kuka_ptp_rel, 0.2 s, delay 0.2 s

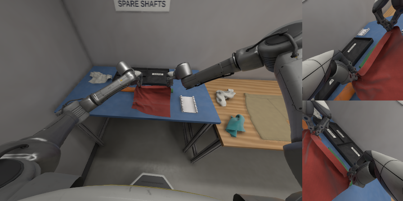R joints 99 41 -125 94 38 -28 99, 752 -77 127, 7 0 -100, 94 34 6, 0, tips 18 47 131, 26 52 135, 5 49 135, -12 51 131. L joints 46 35 -41 95 35 -70 32, 753 155 117, 7 0 -100, -94 34 -6, 0, tips 17 -42 135, 25 -55 136, 8 -54 135, -11 -52 132. Torso joints 833. Base. Head 5 48. Camera 136 7 630, 66 6 -75, 9 -100 0

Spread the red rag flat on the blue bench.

R: PTP_REL {A1 0.15, A2 -0.96, A3 -0.62, A4 -2.28, A5 1.96, A6 1.58, A7 -1.41}
L: PTP_REL {A1 1.33, A2 -0.46, A3 -0.02, A4 -2.29, A5 0.81, A6 0.61, A7 -0.96}
L: GRIP(0.4)
SET_torso({t1 1.6})
